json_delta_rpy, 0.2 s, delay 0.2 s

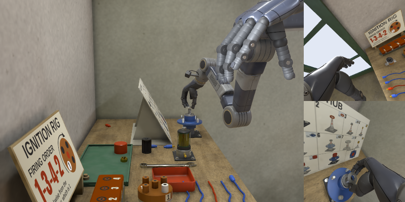R 186 -653 151, 0 0 -100, 38 -92 0, 31, tips 14 23 124, 24 69 125, 6 69 125, -10 43 56, -22 41 51. L 427 410 411, 0 0 -100, -100 0 0, 96, tips 15 12 123, 21 -106 124, 4 -106 125, -13 -107 122, -28 -104 102. Base. Camera 702 902 461, -20 -96 -17, -98 21 0

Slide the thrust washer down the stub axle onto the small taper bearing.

{"right": {"position": {"x": -0.8, "y": 0.8, "z": -2.2}, "grip": 0.17}}
